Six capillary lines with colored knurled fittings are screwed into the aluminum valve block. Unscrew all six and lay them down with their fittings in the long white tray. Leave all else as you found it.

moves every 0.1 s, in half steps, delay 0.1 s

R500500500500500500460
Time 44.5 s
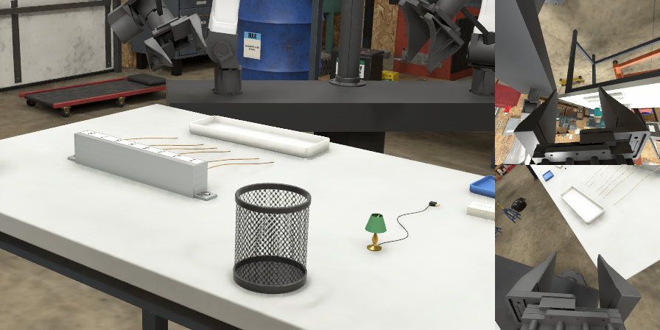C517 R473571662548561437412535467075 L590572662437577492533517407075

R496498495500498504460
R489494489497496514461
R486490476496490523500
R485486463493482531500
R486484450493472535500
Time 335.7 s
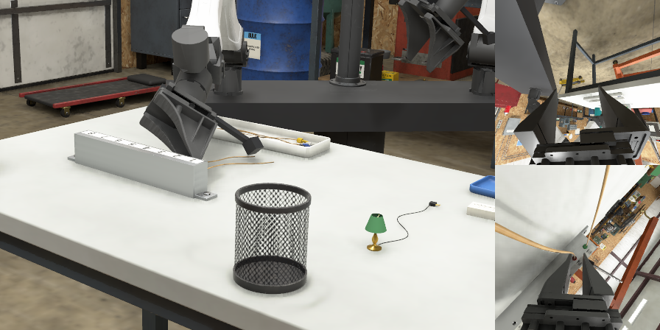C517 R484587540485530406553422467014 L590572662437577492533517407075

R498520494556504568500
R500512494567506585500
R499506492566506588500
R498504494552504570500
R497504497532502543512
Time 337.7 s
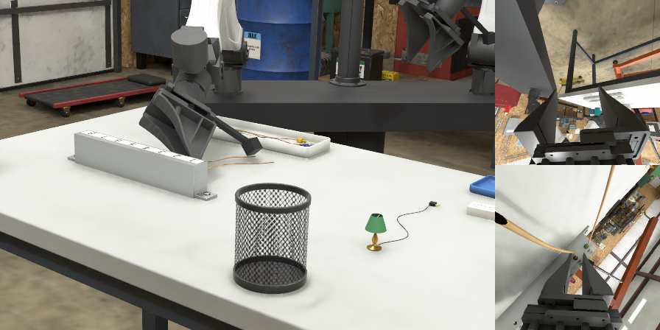C517 R484587540485530406553422466008 L590572662437577492533517407075

R493516492554506569500
R493516492568508587500
R492510490566506588500
R493508494550504570500
R496506495531502546512
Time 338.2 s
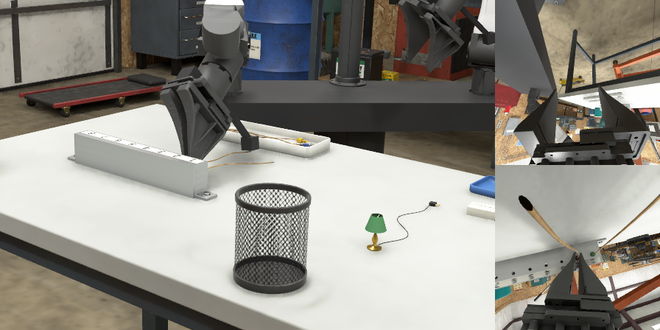C517 R483589540459552425579480442007 L590572662437577492533517407075

R500494496509500516500
R500482496494500496500
R502482499485500484500
R503482503479498476500
R502480506475498469500
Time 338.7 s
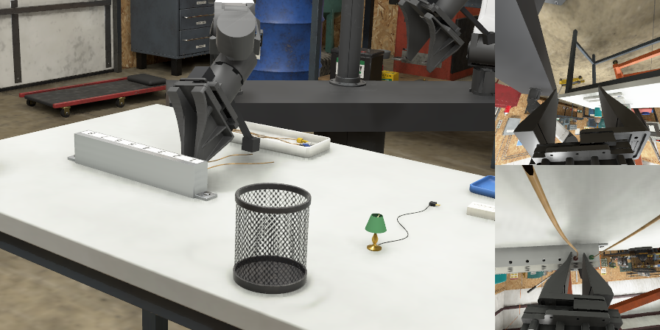C517 R483589540459552425579480442019 L590572662437577492533517407075

R501470502466498464500
R499466498459498456500
R497466499453498448500
R497472499450496440500
R498480501452496440500
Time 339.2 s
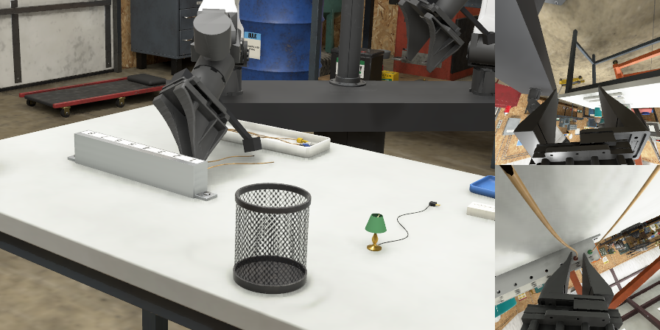C517 R484587540476541412567442454019 L590572662437577492533517407075

R499502503459496447500
R500514504471498460500
R498498496485500484500
R496486491503502512480
R493506494529504540500
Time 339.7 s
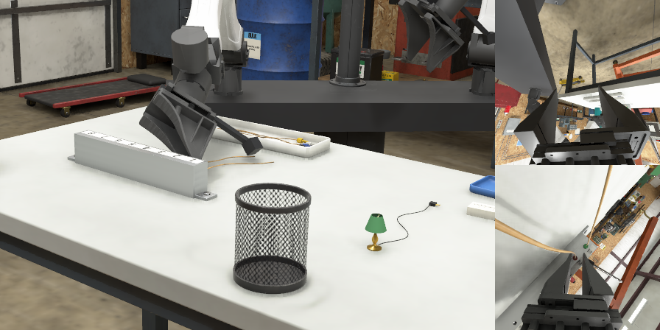C517 R484586540485529406553422467015 L590572662437577492533517407075

R494526496552504563500
R496520495562506578500
R496518495563506582500
R497518499555504571500
R498518501543504554500
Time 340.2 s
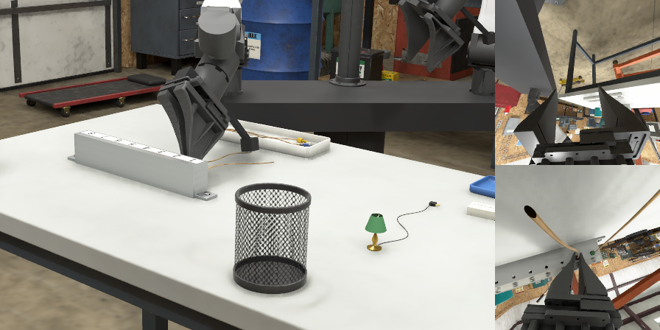C517 R483589539461551423578474443008 L590572662437577492533517407075

R500516500526502533500
hold
R503514501507500508500
hold
hold
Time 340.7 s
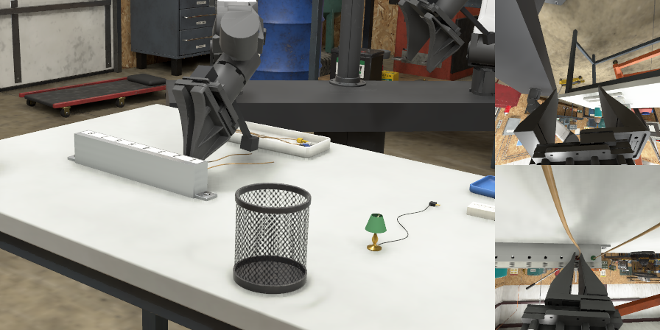C517 R483589540454552429580491441008 L590572662437577492533517407075

hold
hold
hold
hold
hold
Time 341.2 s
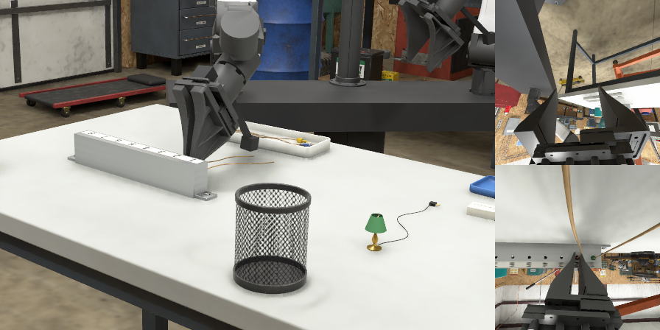C517 R483589540454552429580491441008 L590572662437577492533517407075

hold
hold
hold
hold
R499498498496500495512
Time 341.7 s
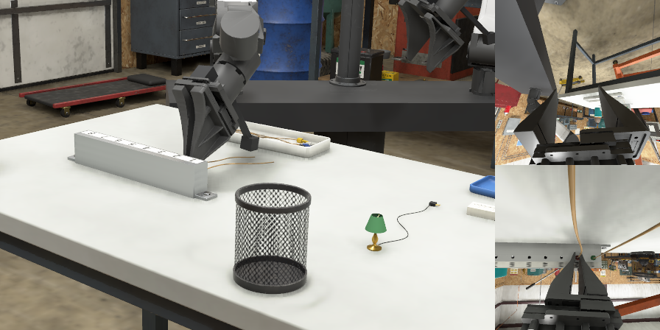C517 R483589540454552429580491441008 L590572662437577492533517407075

R499482498488500487500
R506478500481498480500
R502480506479498474500
R496474502473500470500
R493468499466500464500
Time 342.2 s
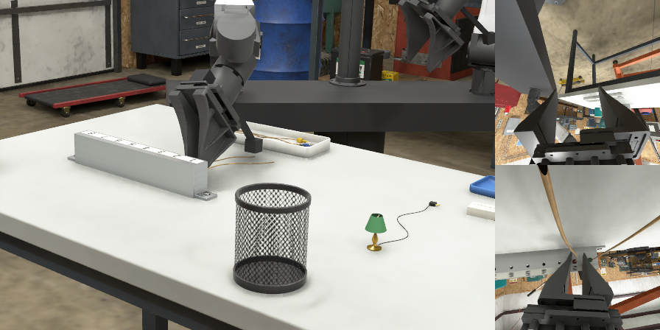C517 R484590540461552424579475443020 L590572662437577492533517407075

R496464495458498454500
R498468496453496448500
R499472498450496440500
R501480502450496440500
R500502504459496447500
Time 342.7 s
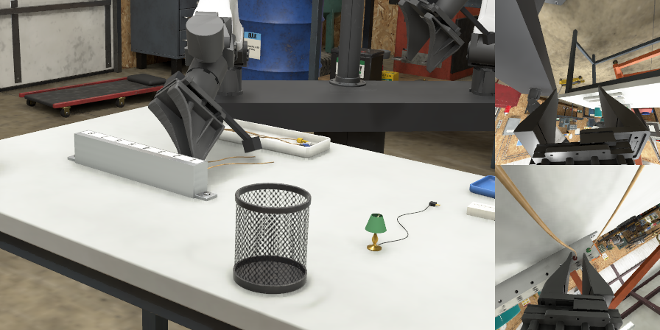C517 R484587539480538409562433459020 L590572662437577492533517407075

R500514506471498460500
R498494496486500486500
R499482492503502514480
R491504495533504545500
R493518494554506569500
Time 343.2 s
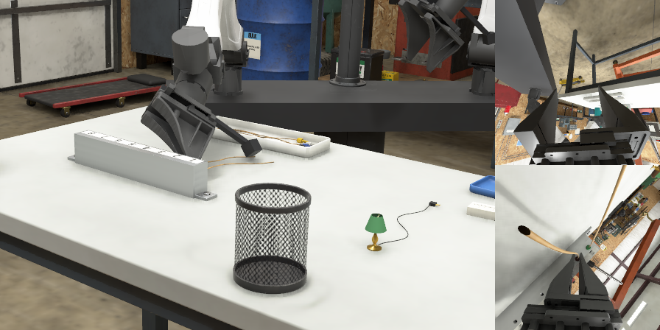C517 R484588540483534408558427463008 L590572662437577492533517407075

R493514494567506585500
R493506492566506588500
R494504496552504570500
R497504497531504546512
R502488495509502516500
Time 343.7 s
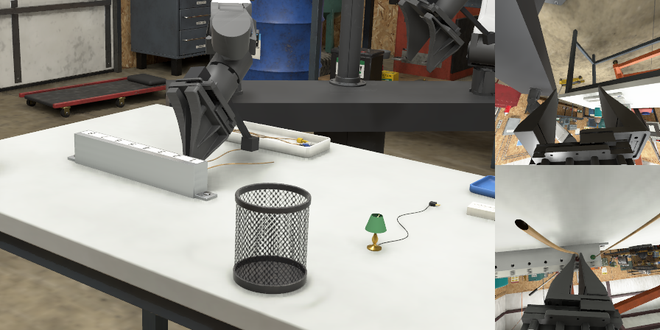C517 R483589540455553428580487441017 L590572662437577492533517407075

R502476495492500497500
R505478496485498484500
R504478500478498477500
R502476504473498470500
R496470502466498464500
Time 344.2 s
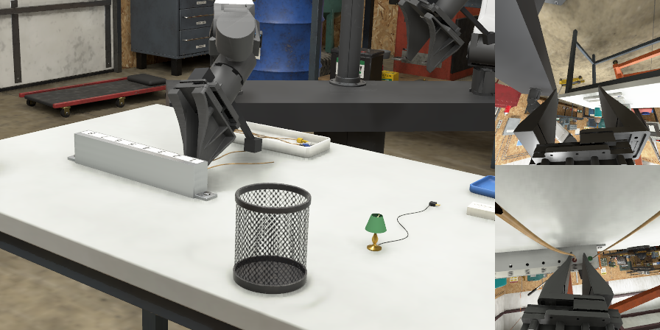C517 R484589540461551423579475443020 L590572662437577492533517407075

R496468500460498454500
R497468499455498447500
R499474498450496440500
R500482500450496440500
R501504502459496447500
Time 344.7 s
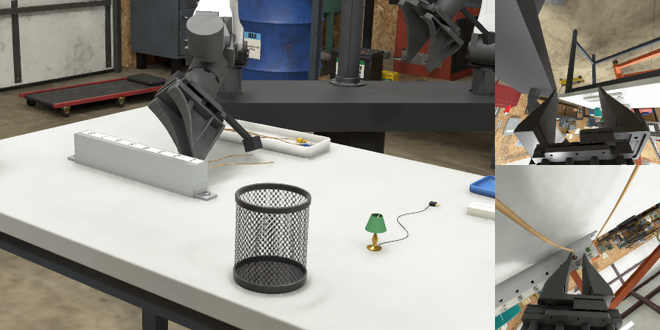C517 R484587540480537409562433459020 L590572662437577492533517407075

R499514503471498460500
R498496494486500486500
R497484493506502515480
R491506495533504545500
R495520493554504569500
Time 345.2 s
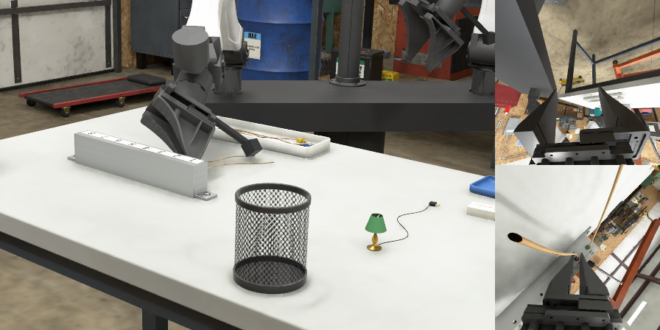C517 R484588539483534408558428462008 L590572662437577492533517407075

R495516493565506586500
R494508491566506588500
R496506495552504570500
R497506497534504547512
R500490496509500518500
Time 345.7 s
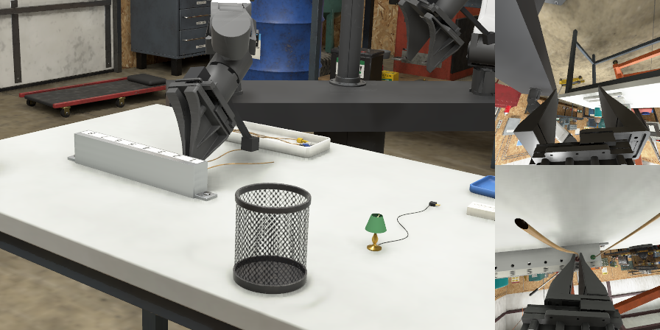C517 R483589540455553428580487441014 L590572662437577492533517407075

R501478497492500497500
R504478498482498483500
R503478503478498477500
R499474503473498470500
R496470500466498464500
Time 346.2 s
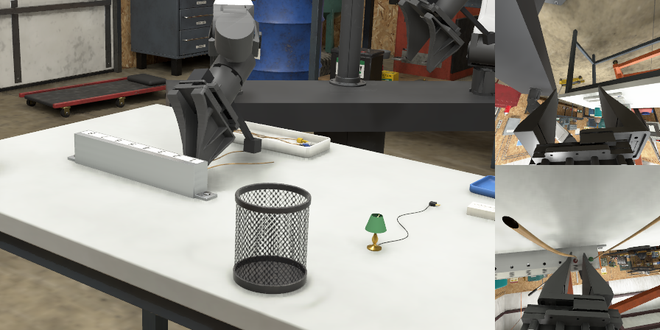C517 R484589540461551423578475443020 L590572662437577492533517407075

R495468498460498456500
R497470499455498447500
R500474500451496442500
R502482499450496440500
R501502502459496447500
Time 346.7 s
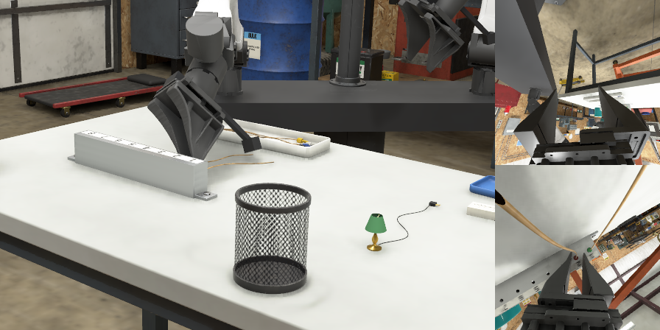C517 R484587540480537410562433458020 L590572662437577492533517407075

R502514504470498458500
R500496496485498484500
R501484491505502511480
R495504493529504540500
R496518491550504564500
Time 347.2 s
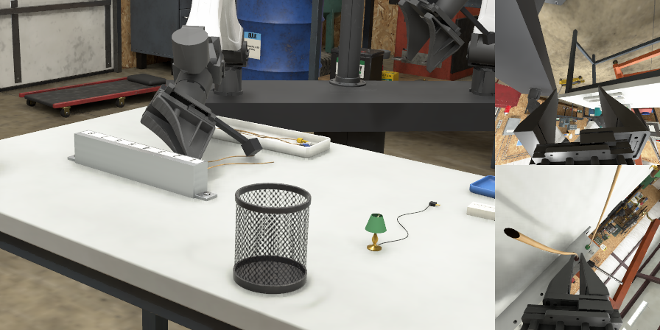C517 R484588540483534407557427463008 L590572662437577492533517407075

R497516493560506579500
R498514494562506583500
R498512496553504571500
R497514499541502554500
R500512500526502533500
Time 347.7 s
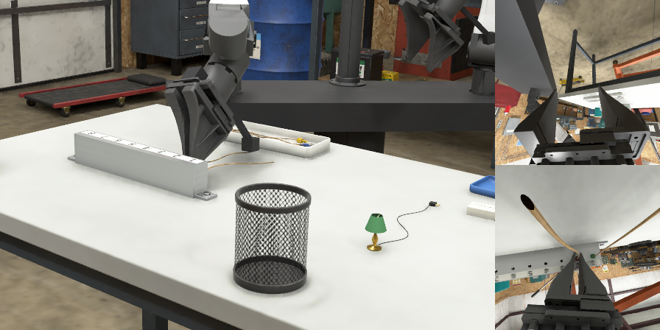C517 R483589540457552427579484441008 L590572662437577492533517407075

R504510498513500516500
hold
hold
hold
hold
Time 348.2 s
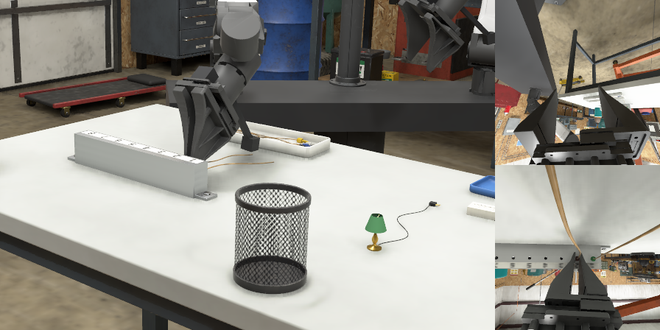C517 R483589540453553429580491441008 L590572662437577492533517407075

hold
hold
hold
hold
hold
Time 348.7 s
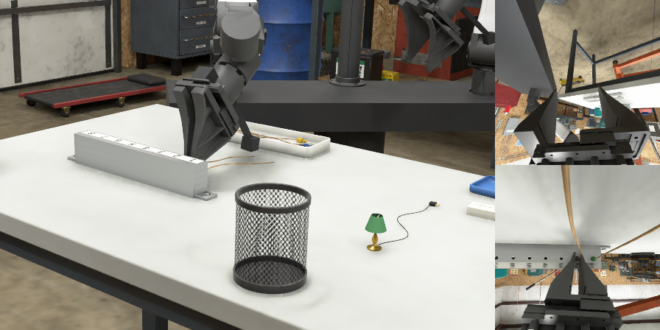C517 R483589540453553429580491441008 L590572662437577492533517407075

hold
R501494497494500496512
R501478497487500488500
R504476498481498480500
R503478503477498475500
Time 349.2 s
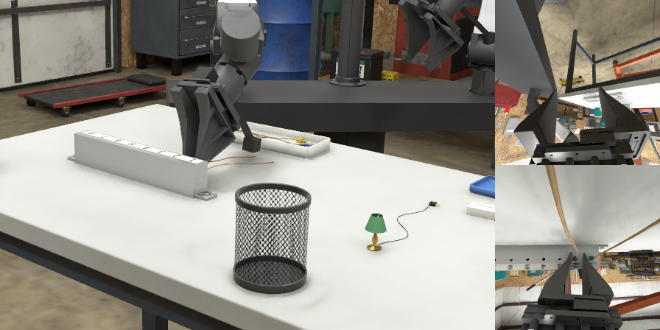C517 R484589539457552427580484442020 L590572662437577492533517407075

R496474500473498470500
R494468496466500464500
R494466496459498456500
R497468497453498448500
R497474499450496440500
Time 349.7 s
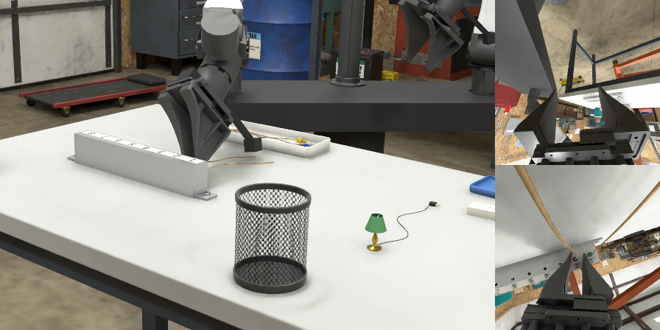C517 R484587539471545415572451450020 L590572662437577492533517407075

R500482500452496440500
R500504504459496447500
R500516506471498460500
R501496497486498486500
R501482493505502513480
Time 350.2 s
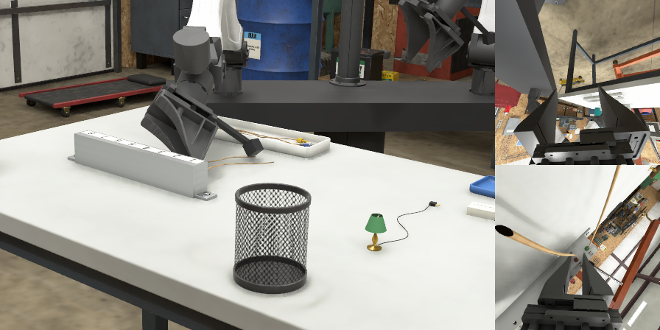C517 R485587540486529405552421468020 L590572662437577492533517407075

R494502496533504545500
R496514495554506569500
R496512495565506586500
R495506493566506588500
R497502497552504570500
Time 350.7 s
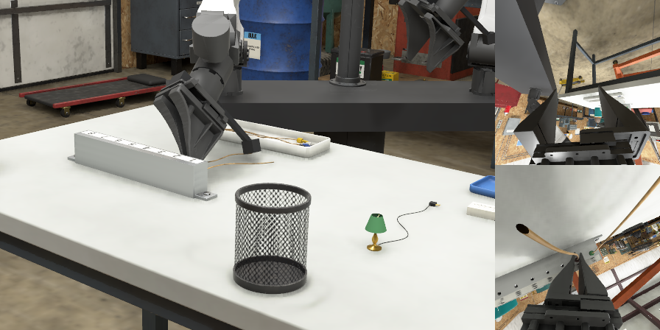C517 R484589540465549421576466445008 L590572662437577492533517407075

R497502499534502547512
R499488498509500518500
R501476497492500497500
R506476498485498484500
R505476502479498476500
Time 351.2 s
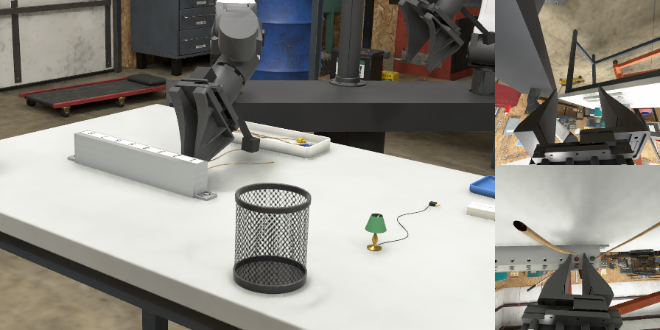C517 R484589539457552426580484442020 L590572662437577492533517407075

R499474503473498470500
R496470500466500464500
R495470498460498456500
R497472497455498447500
R499474498450496440500
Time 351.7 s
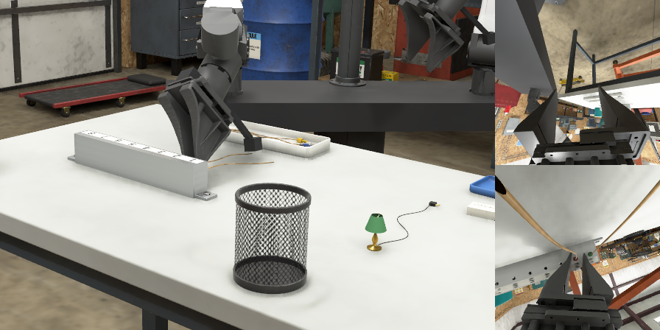C517 R484587540471545415572451450020 L590572662437577492533517407075

R499482498450496440500
R498502501459496447500
R496514502471496460500
R495498493486498486500
R495486489505502513480
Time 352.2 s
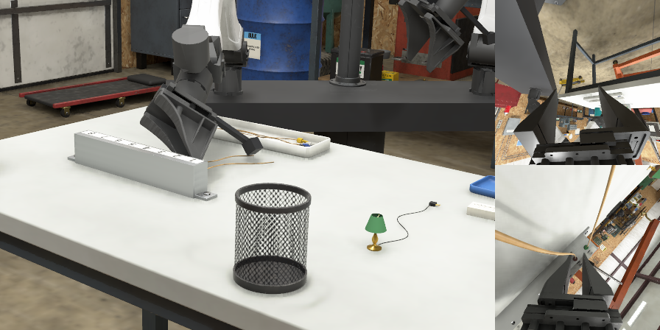C517 R484586539487529405552420469020 L590572662437577492533517407075

R491504493533506545500
R494518491554506569500
R494514491565506586500
R494508491564506589500
R496506495550504570500
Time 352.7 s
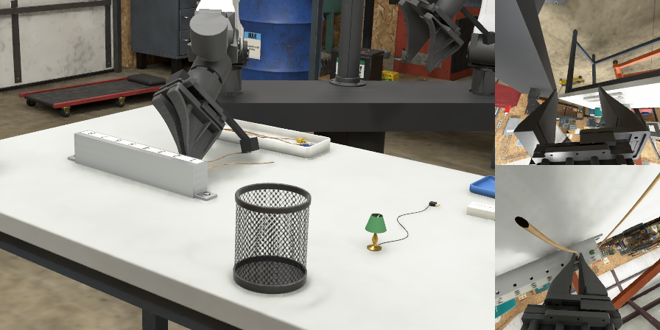C517 R483589539465550421577467445008 L590572662437577492533517407075

R499506498531504546512
R503492497509502516500
R501480497492500497500
R506478500485498484500
R506480504479498476500
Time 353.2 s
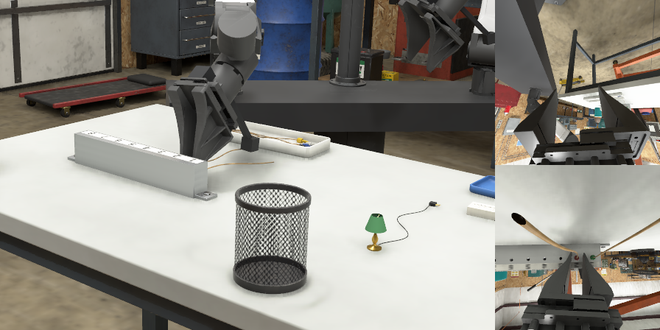C517 R483588539456552426580484442020 L590572662437577492533517407075

R502476504473498470500
R496470500466498464500
R494466496459498456500
R497468497453498448500
R499472498450496440500
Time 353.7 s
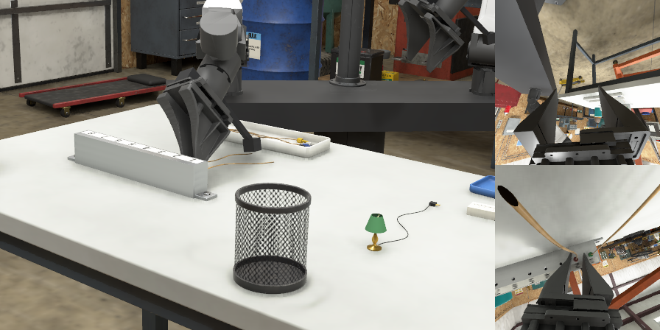C517 R483587539471545415572451450020 L590572662437577492533517407075

R501482502452494440500
R501504502459496446500
R500516504471498460500
R500496494485500484500
R498482490503502512480
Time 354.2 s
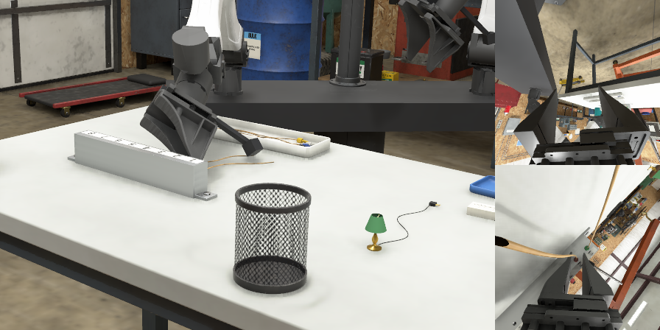C517 R485587539486529405551420468020 L590572662437577492533517407075

R493502494529504540500
R494522496552506563500
R498518496562506578500
R497514497563504582500
R497514499555504571500
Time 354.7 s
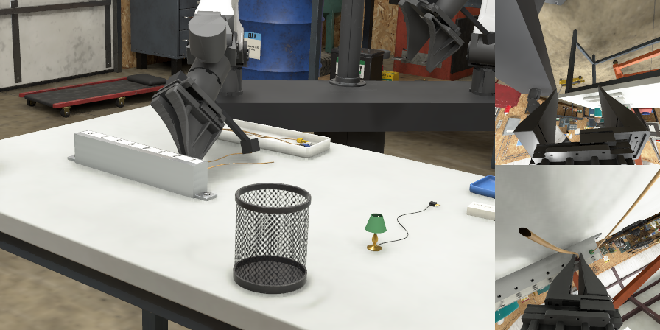C517 R483589539466548419575462446008 L590572662437577492533517407075

R499514503541502554500
R501512502526502533500
hold
R503510501507500508500
hold
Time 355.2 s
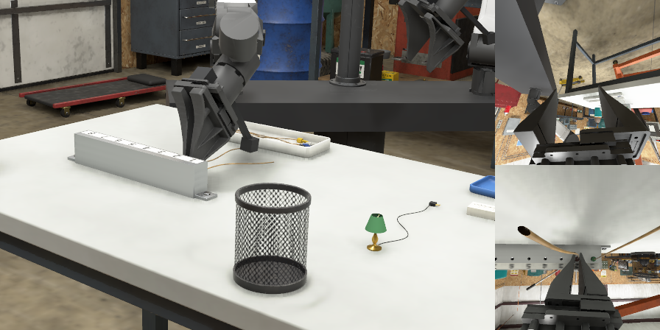C517 R483589539454553429580491441008 L590572662437577492533517407075

hold
R503512501
hold
hold
R501496502496500495512
R501482502487500488500
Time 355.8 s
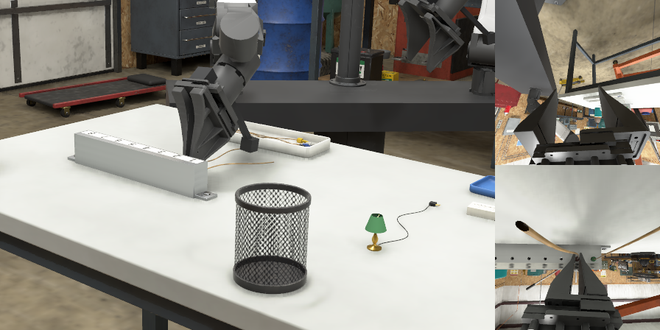C517 R483589539453553429580491441008 L590572662437577492533517407075

R503480503481498480500
R502478506477498475500
R496472502472498468500
R496466500465500462500
R495464498457498453500
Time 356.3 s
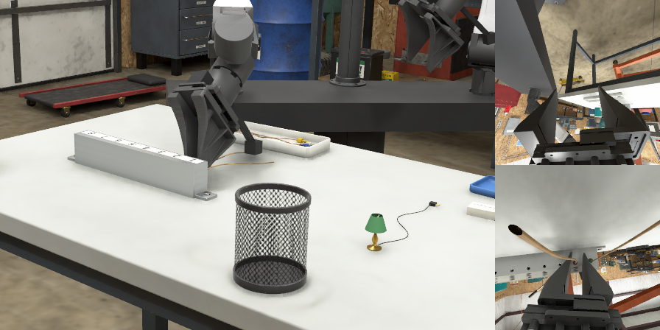C517 R484590540463551422578472444020 L590572662437577492533517407075

R499470498452498446500
R501492502452496440500
R502514506456496438500
R500516506463496446500
R498506501469498461500
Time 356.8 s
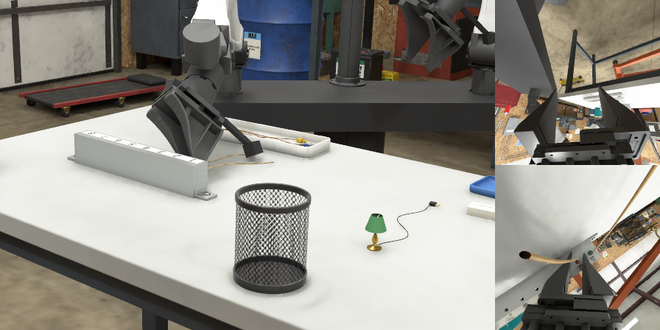C517 R484590541483536408558429461020 L590572662437577492533517407075

R498510501482498477500
R498524505495500489480
hold
hold
hold
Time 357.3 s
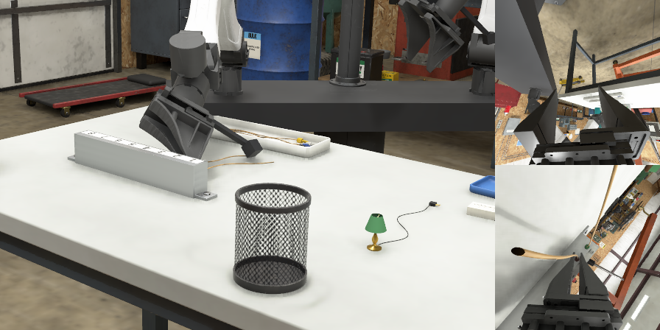C517 R484588540487527405548418470008 L590572662437577492533517407075

hold
hold
hold
R502524506
R501512502512500513500
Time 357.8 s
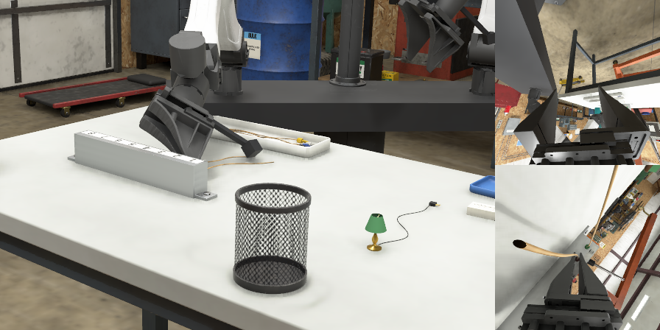C517 R484588540487527405548418470008 L590572662437577492533517407075

R496490495526504537500
R493492494549506567500
R493510499569508591500
R494518502573508596500
R495514504563506582500
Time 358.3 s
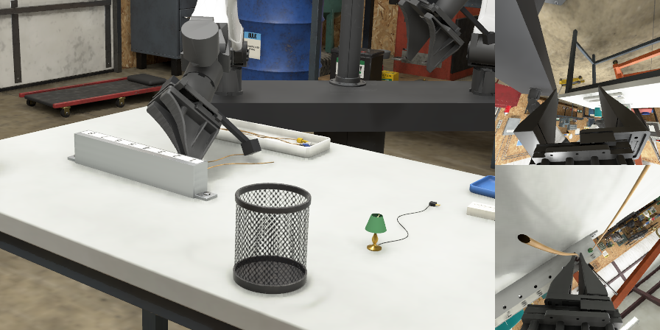C517 R484588539471545416572453449008 L590572662437577492533517407075

R496506506543506558500
R501492508522504532500
R503486507508502514500
R503488507503502507500
hold
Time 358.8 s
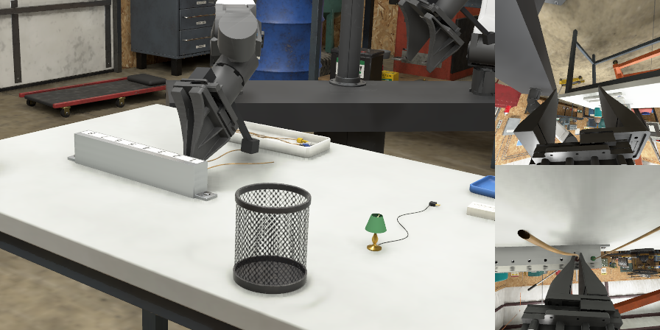C517 R483589540455551427580486441008 L590572662437577492533517407075

hold
R501478502500502500512
R498470496495500493500
R499472498488500486500
R502480499480498478500
R499480503473498470500
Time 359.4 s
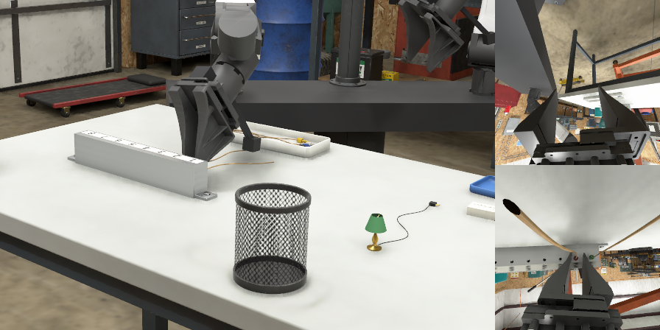C517 R484588539458551425579481442020 L590572662437577492533517407075

R496478502468498463500
R496474502462498453500
R499478503456496444500
R500496504454496439500
R500514504456496438500
